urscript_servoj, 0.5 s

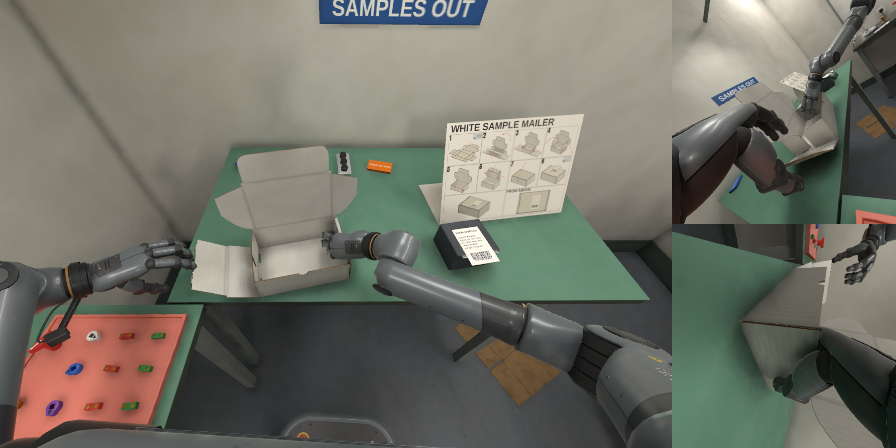R joints 30 39 -63 100 32 -20 -48, 573 22 38, 75 15 -65, -20 98 -1, 9, tips 18 37 122, 25 62 123, 6 64 122, -14 66 121. L joints -23 30 32 117 102 -78 -68, 400 375 129, 34 -40 -85, -49 70 -52, 67, tips 17 -5 124, 27 -88 125, 6 -89 124, -16 -89 121. Torso joints 678. Base. Head 3 50. Camera 127 19 650, 64 2 -77, 5 -100 1
servoj([0.5261, 0.6886, -1.1075, 1.7497, 0.5520, -0.3569, -0.8357]) # right
rq_move(230) # right
set_thumb([0.018, 0.037, 0.122]) # right
set_index([0.025, 0.062, 0.123]) # right
set_middle([0.006, 0.064, 0.122]) # right
set_ring([-0.014, 0.066, 0.121]) # right
servoj([-0.4039, 0.5293, 0.5562, 2.0475, 1.7843, -1.3655, -1.1908]) # left
rq_move(76) # left
set_thumb([0.017, -0.005, 0.124]) # left
set_index([0.027, -0.088, 0.125]) # left
set_middle([0.006, -0.089, 0.124]) # left
set_ring([-0.016, -0.089, 0.121]) # left
set_torso([0.678])
set_base([0.000, 0.000, 0.0000])
set_head([0.0503, 0.8716])

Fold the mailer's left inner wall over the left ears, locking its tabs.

servoj([0.5032, 0.6880, -1.1097, 1.7153, 0.5333, -0.2901, -0.8652]) # right
rq_move(255) # right
set_thumb([0.018, 0.042, 0.121]) # right
set_index([0.025, 0.060, 0.123]) # right
servoj([-0.1956, 0.4892, 0.5316, 1.6299, 1.8554, -1.4008, -1.4131]) # left
rq_move(74) # left
set_index([0.027, -0.089, 0.125]) # left
set_base([0.000, 0.000, -0.0002])
